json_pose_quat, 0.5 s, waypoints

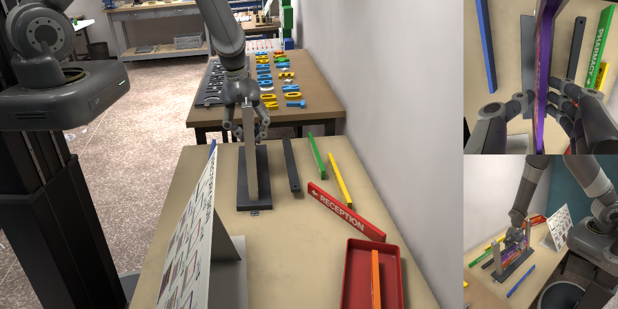R 454 251 152, 13 2 -99, 98 13 13, 22, tips 0 -23 175, 30 22 178, 0 22 177, -30 22 177. Base. Camera 607 -716 623, -19 86 -48, 98 17 -9
{"arm": {"position": [0.454, 0.251, 0.152], "rotation": [0.041, 0.659, 0.749, 0.050], "gripper": 0.022, "thumb": [0.000, -0.023, 0.175], "index": [0.030, 0.022, 0.178], "middle": [0.000, 0.022, 0.177], "ring": [-0.030, 0.022, 0.177]}, "base": [0.000, 0.000, 0.000]}

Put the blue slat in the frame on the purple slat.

{"arm": {"position": [0.443, 0.255, 0.194], "gripper": 0.027, "thumb": [0.000, -0.026, 0.176], "index": [0.030, 0.025, 0.179], "middle": [0.000, 0.024, 0.178], "ring": [-0.030, 0.025, 0.178]}}
